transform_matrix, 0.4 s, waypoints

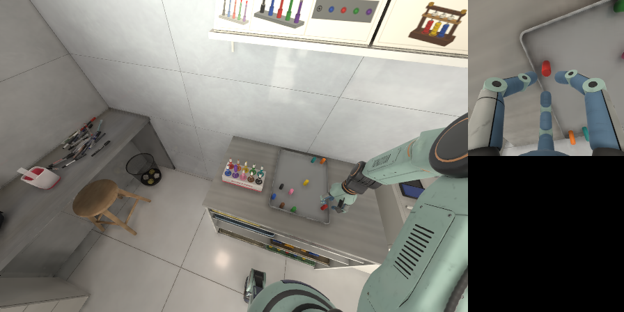R 432 -110 82, 0 0 -100, 75 66 0, 30, tips 0 -23 146, 20 12 147, -20 11 147. Base. Camera 41 233 787, 58 19 -79, 31 -95 0
matrix: -0.660 0.751 0.000 0.432 0.751 0.660 0.003 -0.110 0.002 0.002 -1.000 0.082; gripper: 0.030; thumb: 0.000 -0.023 0.146; index: 0.020 0.012 0.147; middle: -0.020 0.011 0.147
base: 0.000 0.000 0.000

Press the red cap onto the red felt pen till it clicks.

matrix: -0.660 0.751 0.000 0.431 0.751 0.660 0.003 -0.110 0.002 0.002 -1.000 0.081; gripper: 0.031; index: 0.020 0.012 0.146
